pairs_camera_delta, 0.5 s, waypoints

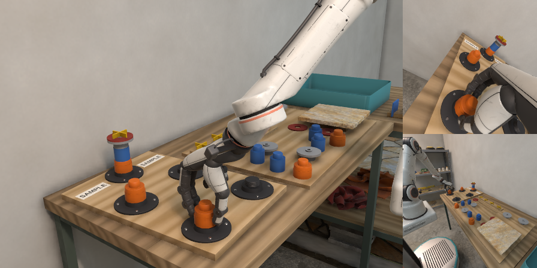R 10 175 909, 4 94 33, -69 -21 69, 45, tips 21 32 177, 34 99 178, 9 98 177, -14 57 87, -30 57 79. Base. Camera 1355, -4 -94 -34

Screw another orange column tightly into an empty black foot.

position x=-1 y=+0 z=+0 rotation rx=+1.4 ry=+34.6 rz=+11.9 grip=-15 thumb thumb_x=+2 thumb_y=+19 thumb_z=-4 index index_x=-1 index_y=-11 index_z=-3 middle middle_x=+0 middle_y=-8 middle_z=-3 ring ring_x=-1 ring_y=+2 ring_z=-6 little little_x=+0 little_y=+2 little_z=-5 | base forward=+0 left=+1 turn_left=+0.0
